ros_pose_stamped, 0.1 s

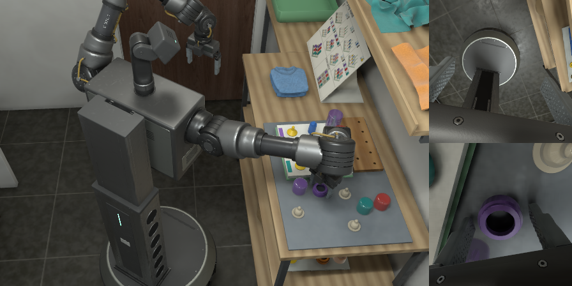R 290 -586 29, 0 0 -100, -29 -96 0, 70. L 387 -9 286, 0 0 -100, 0 -100 0, 110. Base. Camera -781 -737 1458, 56 32 -76, 52 -85 2
right_pose: {position: {x: 0.2903, y: -0.5860, z: 0.0292}, orientation: {x: 0.989, y: -0.148, z: 0.002, w: 0.002}}
right_gripper: {position: 0.0697}
left_pose: {position: {x: 0.3867, y: -0.0090, z: 0.2861}, orientation: {x: 1.000, y: 0.000, z: 0.000, w: 0.000}}
left_gripper: {position: 0.1100}
base: {forward: 0.0000, left: 0.0000, turn_left: 0.000}

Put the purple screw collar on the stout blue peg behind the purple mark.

right_pose: {position: {x: 0.2903, y: -0.5862, z: 0.0291}, orientation: {x: 0.990, y: -0.144, z: 0.001, w: 0.001}}
right_gripper: {position: 0.0477}
left_pose: {position: {x: 0.3867, y: -0.0092, z: 0.2861}, orientation: {x: 1.000, y: 0.000, z: 0.000, w: 0.000}}
base: {forward: 0.0000, left: 0.0001, turn_left: 0.000}
